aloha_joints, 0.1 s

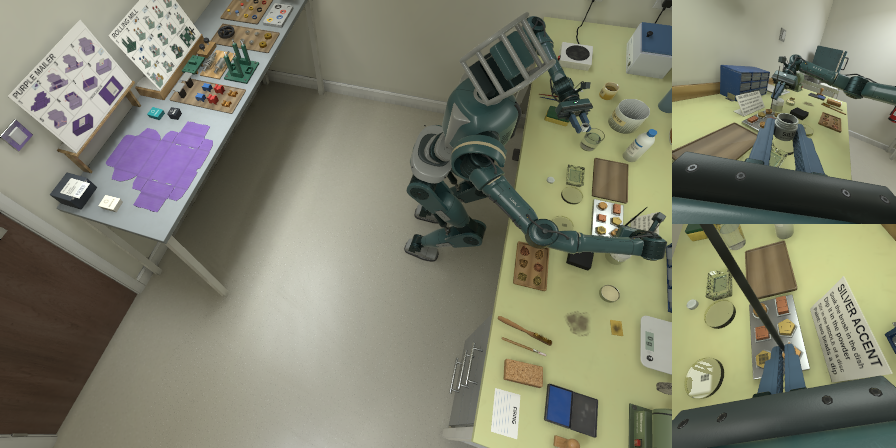R joints 79 41 -66 52 -63 90 101, 591 -251 889, 0 70 -72, 100 0 1, 5. L joints 86 75 -98 135 -137 -6 -143, 401 86 975, 43 -90 -6, -90 -43 0, 24. Torso joints 268. Base. Camera -57 -1132 2184, -22 42 -88, 94 32 -8
[1.497, 1.303, -1.718, 2.354, -2.390, -0.103, -2.498, 0.22, 1.381, 0.718, -1.160, 0.908, -1.098, 1.565, 1.758, 0.04, 0.268, 0.000, 0.000, 0.000]

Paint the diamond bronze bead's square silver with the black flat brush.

[1.498, 1.303, -1.719, 2.353, -2.391, -0.104, -2.497, 0.00, 1.371, 0.719, -1.161, 0.911, -1.100, 1.555, 1.753, 0.00, 0.268, 0.000, 0.000, 0.000]
